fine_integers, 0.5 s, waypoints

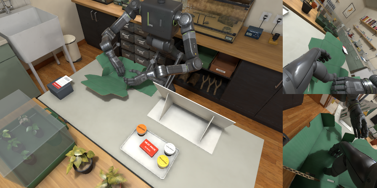R 490 -57 817, 0 0 -100, 12 99 0, 52, tips 14 11 125, 21 78 125, 4 78 125, -12 77 122, -28 80 109. L 576 94 928, 1 -98 -19, -98 -6 21, 55, tips 15 -12 124, 21 -82 125, 4 -82 125, -12 -83 121, -28 -85 109. Base. Camera 1211 633 1660, -55 -37 -75, -57 82 1
49036,-5683,81730,1894,31337,25,5156,1444,1128,12451,2080,7767,12524,361,7801,12514,-1227,7743,12161,-2799,7966,10929,57622,9442,92812,14689,-11679,9757,5476,1484,-1208,12438,2086,-8188,12518,410,-8181,12503,-1249,-8276,12136,-2788,-8487,10911,0,0,0

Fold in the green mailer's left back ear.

48900,-5901,80786,1924,31391,-106,3650,1555,1953,12450,2103,8033,12619,322,7762,12544,-1222,7693,12163,-2793,7909,10926,54517,8733,91861,12747,-13119,11539,6209,1488,-814,12438,2085,-8576,12518,411,-8499,12505,-1248,-8606,12137,-2784,-8562,10942,-1,4,5
